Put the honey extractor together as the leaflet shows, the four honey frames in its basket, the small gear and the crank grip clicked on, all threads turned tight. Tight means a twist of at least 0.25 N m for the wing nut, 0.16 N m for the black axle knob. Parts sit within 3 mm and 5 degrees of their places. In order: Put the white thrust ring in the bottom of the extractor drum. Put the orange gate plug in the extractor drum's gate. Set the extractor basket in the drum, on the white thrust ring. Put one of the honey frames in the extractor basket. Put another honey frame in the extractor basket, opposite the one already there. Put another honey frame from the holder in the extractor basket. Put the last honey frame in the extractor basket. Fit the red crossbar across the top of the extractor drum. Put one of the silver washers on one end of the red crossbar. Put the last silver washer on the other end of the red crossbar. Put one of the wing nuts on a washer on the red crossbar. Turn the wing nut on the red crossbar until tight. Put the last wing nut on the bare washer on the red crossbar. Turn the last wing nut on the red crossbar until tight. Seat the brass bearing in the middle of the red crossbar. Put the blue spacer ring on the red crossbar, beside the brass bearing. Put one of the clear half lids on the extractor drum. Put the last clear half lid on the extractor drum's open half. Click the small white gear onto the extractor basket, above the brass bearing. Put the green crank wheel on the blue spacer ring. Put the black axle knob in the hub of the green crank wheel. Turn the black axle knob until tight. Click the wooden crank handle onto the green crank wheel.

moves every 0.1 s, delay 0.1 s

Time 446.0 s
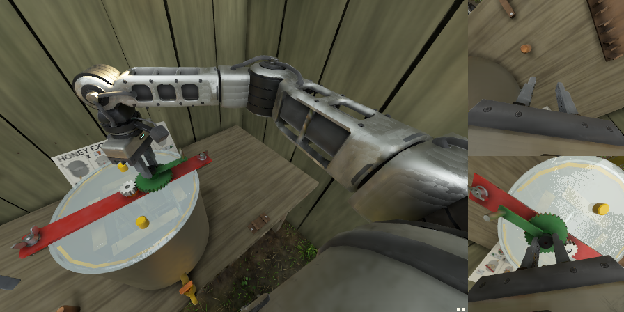C544 R444580318500600500485500401026e516528325 L362621264500600500401500513040e376540198 E472544

R501500500500525500500
R501500500500525500500
R500500500500526500500
R500500500500526500500
R500500500500526500500
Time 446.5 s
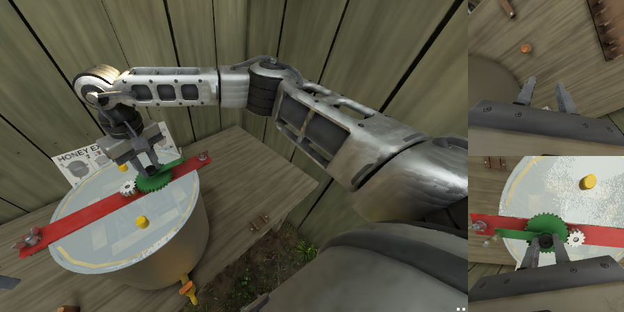C544 R444580318500600500441500419026e516528325 L362621264500600500401500513040e376540198 E472544

R500500500500526500500
R500500500500526500500
R500500500500526500500
R500500500500522500500
R500500500500516500500
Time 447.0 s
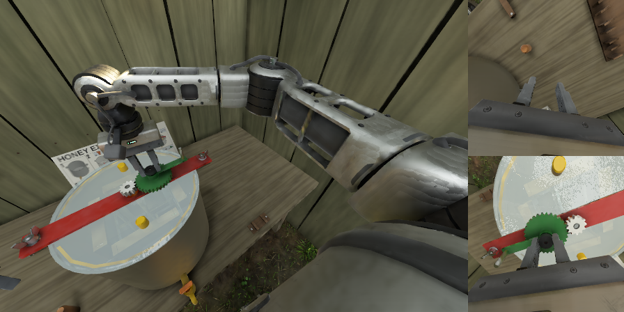C544 R444580318500600500411500455026e516528325 L362621264500600500401500513040e376540198 E472544

R500500500500494500500
hold
hold
hold
hold
R500500500500506500500
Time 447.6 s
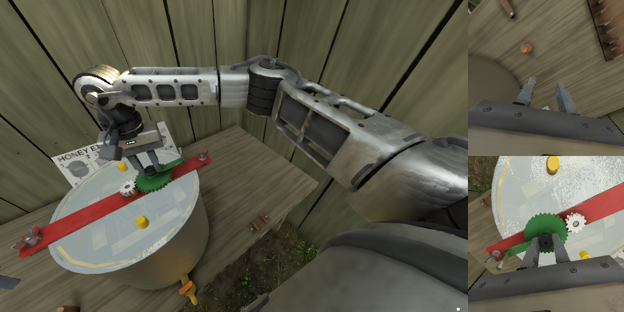C544 R444580318500600500410500457026e516528325 L362621264500600500401500513040e376540199 E472544

R500500500500514500500
R500500500500518500500
R500500500500519500500
R500500500500520500500
R500500500500520500500
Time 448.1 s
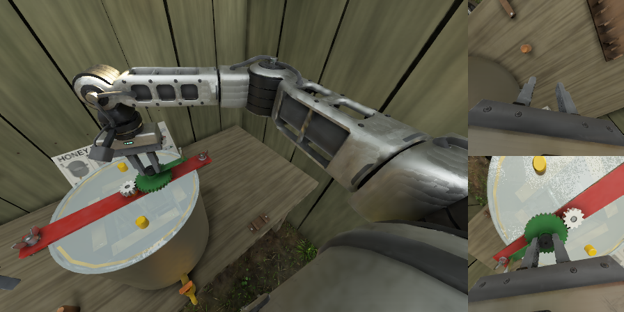C544 R444580318500600500403500477026e516528325 L362621264500600500401500513040e376540198 E472544

R500500500500513500500
R500500501500506500500
hold
hold
R500500501500509500500
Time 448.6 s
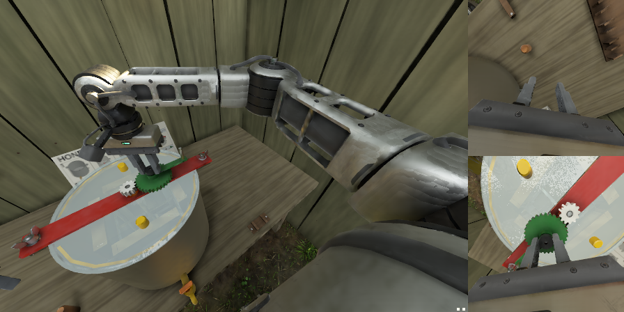C544 R444580318500600500400500494027e516528325 L362621264500600500401500513040e376540199 E472544

R500500501500516500500
R500500500500512500500
hold
hold
R500500499500501500517
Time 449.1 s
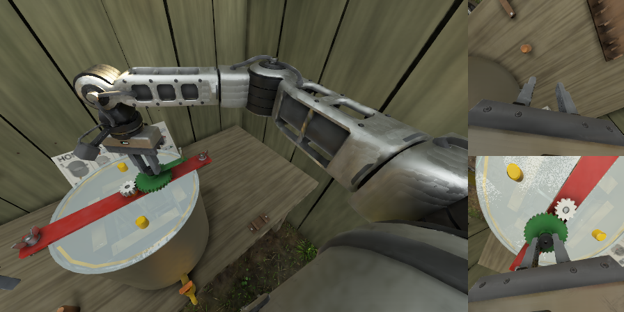C544 R444580318500600500400500509026e516528325 L362621264500600500401500513040e376540199 E472544

hold
hold
hold
hold
R500499500
R500497500 L501501499500500500503
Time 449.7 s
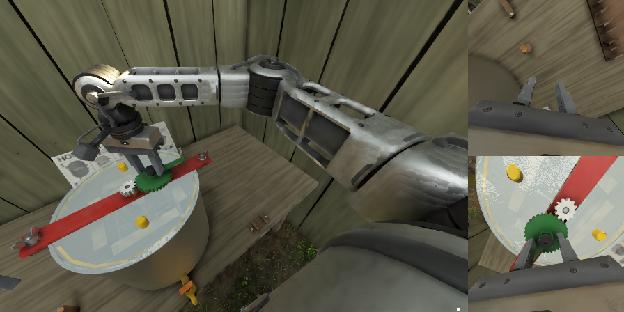C544 R444580318500600500400500510043e516528325 L362621264500600500401500513040e376540198 E472544

R500490500 L506507496500501500500
R501483500 L514515491500503500500
R508480501500499500500 L524524483500507500500
R517483502500498500500 L533532477501512500500
R534493505500497500500 L536537474501514500500
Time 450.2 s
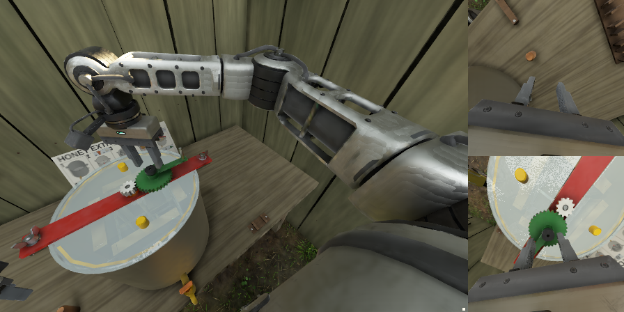C544 R446573318500600500400500509043e517525325 L368627260500600500402500519043e377541196 E472544

R548504507500496500500 L533537476500513500500
R555514511 L521532485500509500500
R556518513 L510525493
R555520516 L502514498
R553521520 L500505500
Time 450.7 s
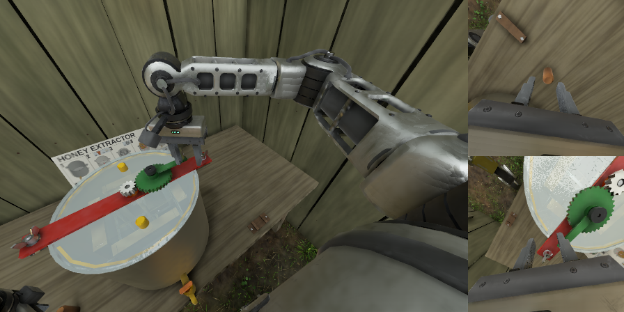C544 R473577323499600500400499505043e541527332 L381645250500600500407500537043e378545193 E472544

R550522526500501499500
R546522531500503499500 L500500500
R541524532500503500500
R536526530500503500500
R527522522
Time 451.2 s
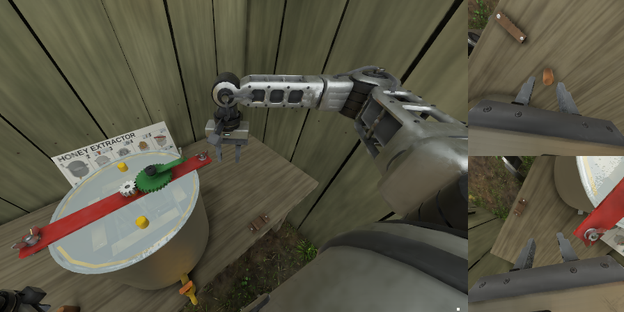C544 R497589338499600500400499508043e568533329 L381646250500600500407500536043e378546194 E472544

R518516512
R509509505
hold
hold
hold
L499506502500501500500
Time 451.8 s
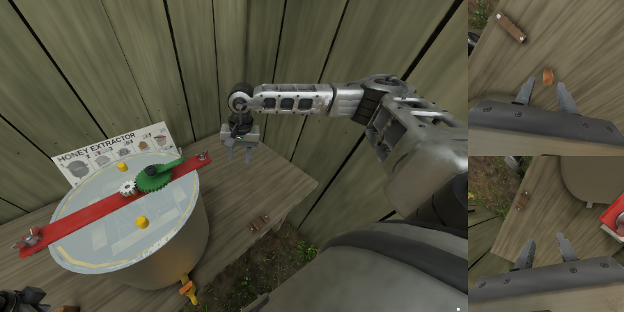C544 R504595343500600500400500509043e575536327 L381646250500600500407500536043e378546194 E472544

L498513504
R500500500 L498519505499501500500
L498520504
L499519502
L499518501
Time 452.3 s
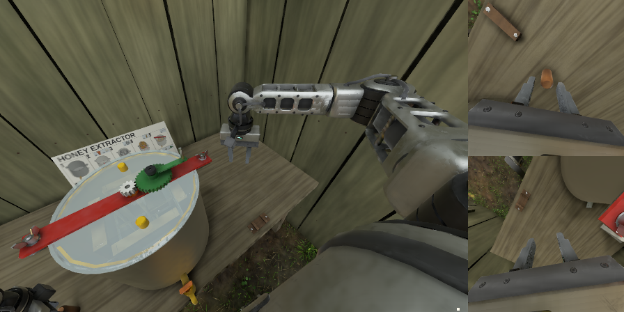C544 R504595343500600500400500509043e575536327 L380653252500600500407500538043e378550198 E472544

L500517500
L500516500
L500515500e502507508
L500513500e501504509
L500508500e501503505
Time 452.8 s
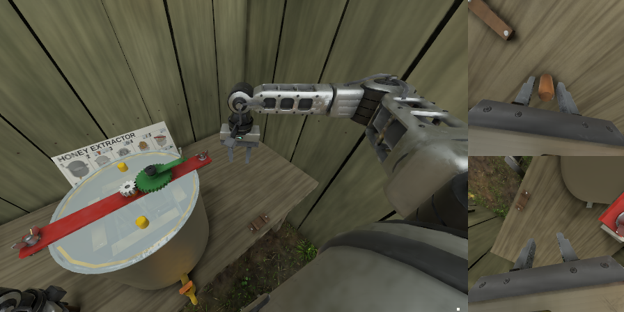C544 R504595343500600500400500509043e575536327 L380662252500600499407500538043e380555203 E472544

hold
hold
L499499500500500500460
L499500500500500500460
L500500500500500500475
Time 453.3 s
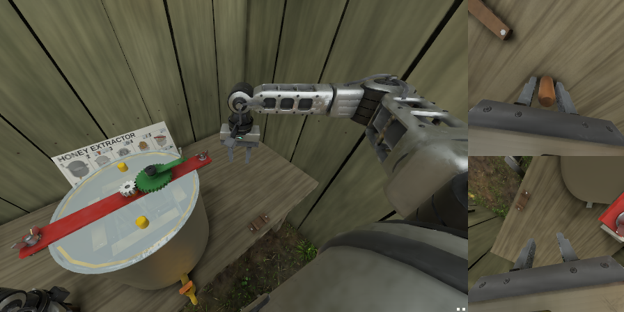C544 R504595343500600500400500509043e575536327 L380664252500600500407500538038e380556204 E472544

hold
L500500500
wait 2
L500489501
L500476500
L499460499
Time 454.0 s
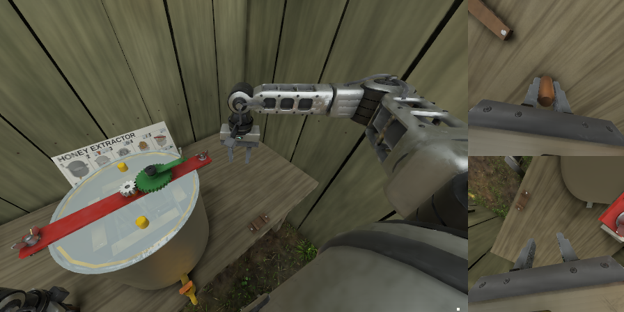C544 R504595343500600500400500509043e575536327 L380662252500600500407500538025e380555203 E472544

L499447497501501499500
L497439494501502499500
L496438489502503499500
L496438486503504498500
L496438484503505498500
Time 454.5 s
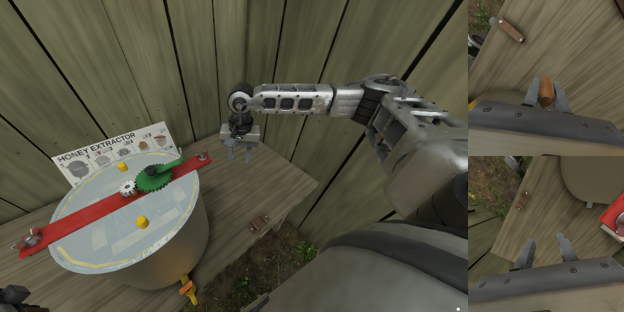C544 R504595343500600500400500509043e575536327 L379635250500600502408500540025e378541188 E472544

L499437487503506497500
L503438493503507497500
L511441506502507498500
L519445519500507499500
L526451531499505500500
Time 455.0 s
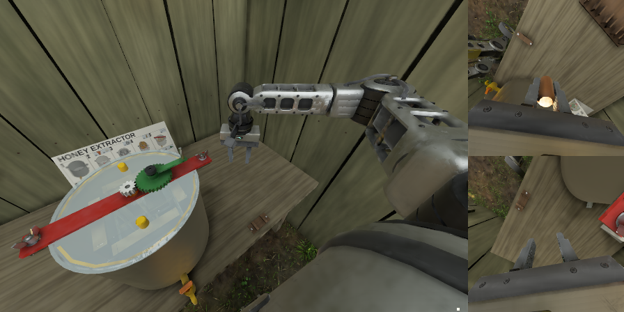C544 R504595343500600500400500509043e575536327 L380602246504600508413500550025e383531171 E472544

L530458538498504501500
L533464541498503501500e483501551
L535467543498502501500e486496558
L536470544498501501500e490494562
L538473544498501501500e497494564
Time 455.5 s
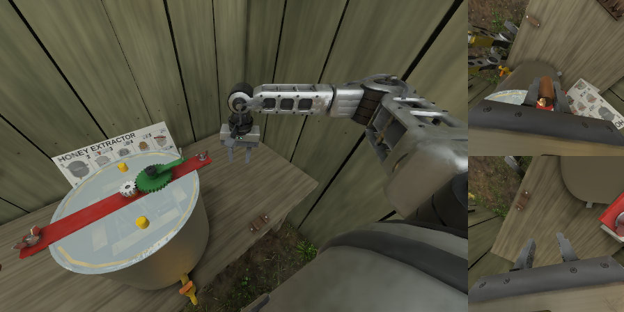C544 R504596343500600500400500509043e575536327 L396579265503600505417500555025e377531193 E472544

L539476544499501501500e503491564
L540477544499502501500e510487565
L542479544
L543481544499501500500
L544483543499501500500
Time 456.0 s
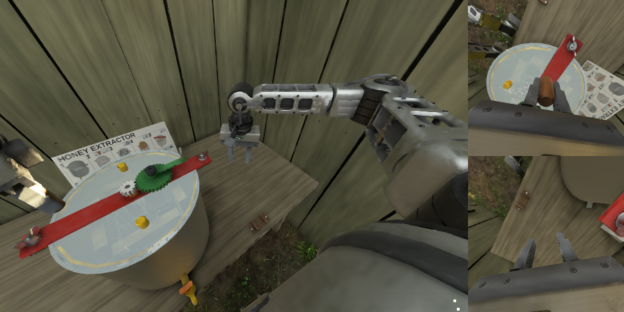C544 R504595343500600500400500509043e575536327 L417566289501600501418500557025e379526228 E472544

L545484543500501501500
L546485543500501501500e537479548
L547486543e542477544
L547488543500502500500e546482540
L546491542
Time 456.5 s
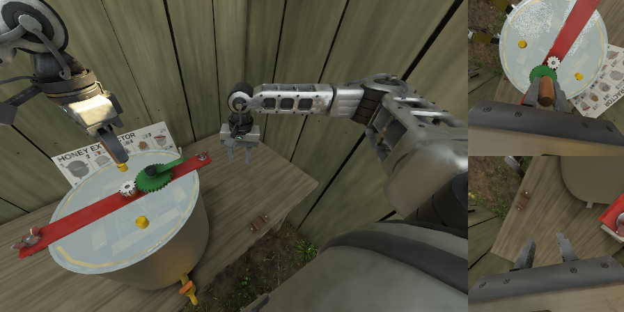C544 R504595343500600500400500509043e575536327 L441557312500600499419500558025e398516256 E472544

L543495538
L537500532501501500500
L524508521
L510513510
L502510504
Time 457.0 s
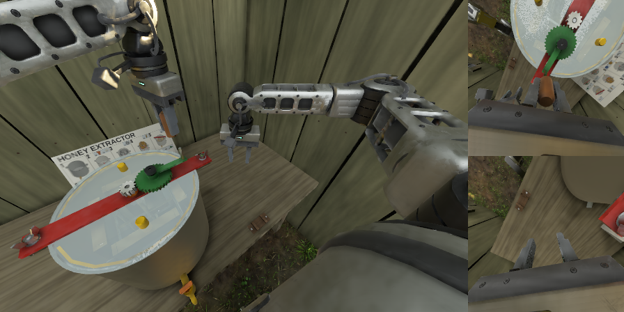C544 R504595343500600500400500509043e574536327 L462556330500600499420500560025e421514272 E472544

hold
hold
hold
hold
hold
L499500499
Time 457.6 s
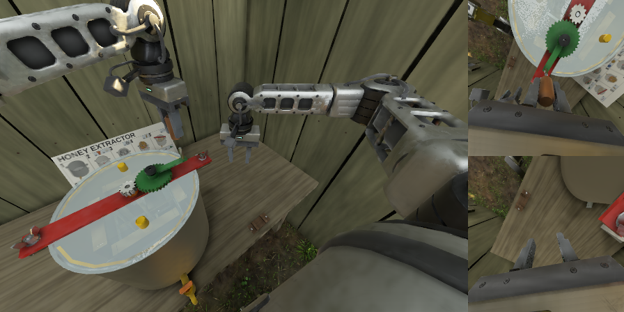C544 R504595343500600500400500509043e575536327 L462558331500600500420500560025e422515272 E472544

hold
hold
hold
L500506501
L501513501
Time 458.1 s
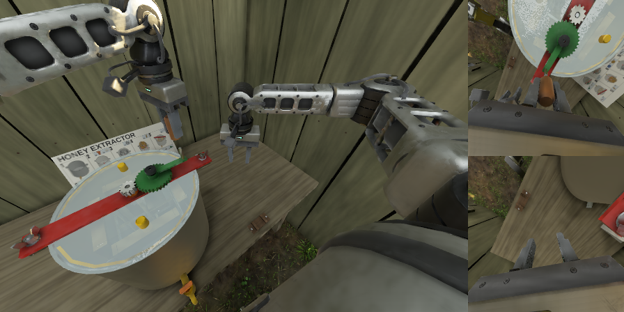C544 R504595343500600500400500509043e575536327 L462559331500600500420500560025e422515272 E472544

L501516501
L500515501
L500513501
L500511500
L500509500
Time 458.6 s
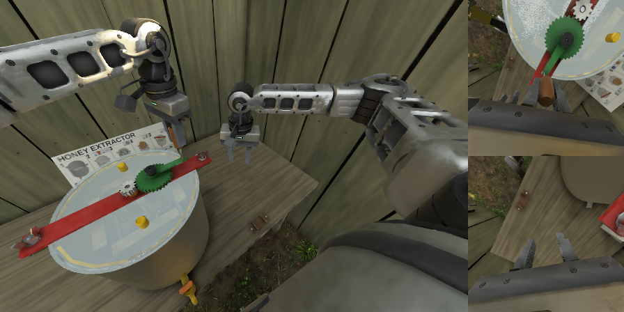C544 R504595343500600500400500509043e575536327 L462566331500600499420500560025e421519273 E472544

L500508500
L500505500
hold
hold
L500507500
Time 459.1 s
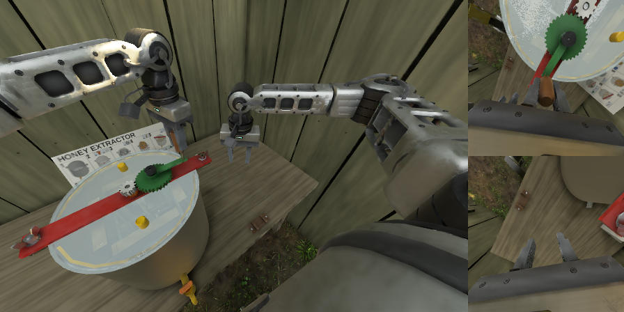C544 R504595343500600500400500509043e575536327 L462569331500600500420500560025e421520273 E472544

L500513500499500500500
L500516500
L500515500
L500514500
L500511500
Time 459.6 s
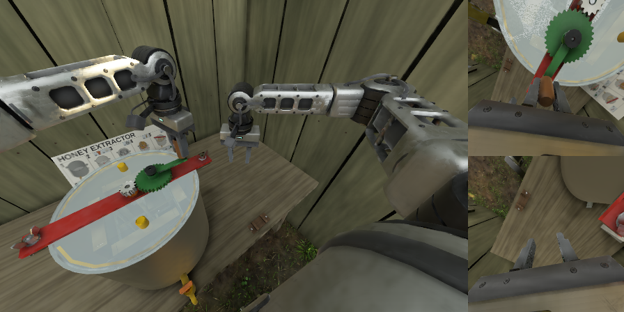C544 R504595343500600500400500509043e575536327 L462576331500600499420501560025e421523273 E472544

L501510501
L501510501
L500511500
L500514500500500500500
hold
